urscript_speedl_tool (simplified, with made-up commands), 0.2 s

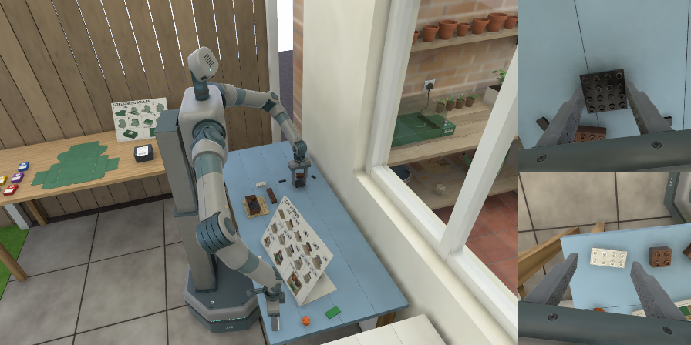R -25 1301 728, 0 100 0, 0 0 100, 82. L 164 1325 1626, 0 100 0, -97 0 -24, 63. Base. Camera 1358, -4 60 80, 100 7 0

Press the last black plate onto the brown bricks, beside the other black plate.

right: speedl(in_tool([0.000, 0.000, 0.000, 0.00, 0.00, 0.00]), a=5)
right: rq_move(92)
left: speedl(in_tool([0.052, 0.243, -0.078, 0.00, 0.00, 0.00]), a=5)
left: rq_move(150)
set_base([0.000, 0.000, 0.00])
